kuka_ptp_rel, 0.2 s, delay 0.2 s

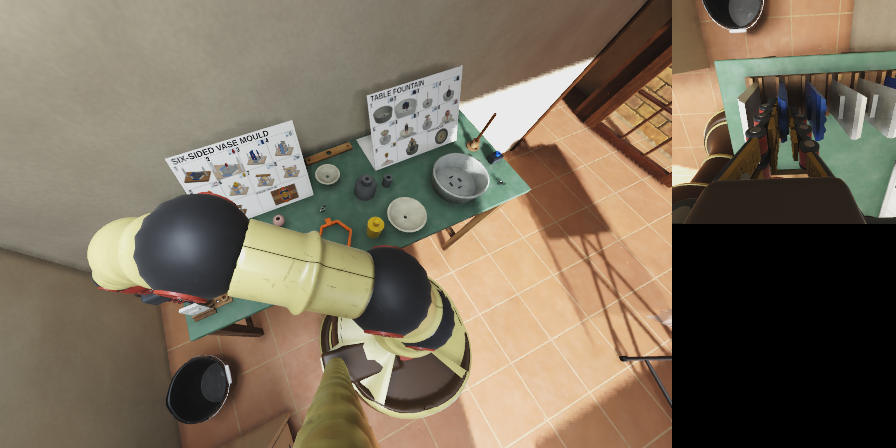R joints -67 28 28 80 0 43 -32, 275 587 103, 0 1 -100, 99 15 0, 10. Torso joints 255. Camera 33 184 903, 40 -11 -91, -26 -97 1

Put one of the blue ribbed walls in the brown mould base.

PTP_REL {A1 1.11, A2 -5.09, A3 0.20, A4 3.99, A5 0.03, A6 0.90, A7 -1.12}
GRIP(0.3)
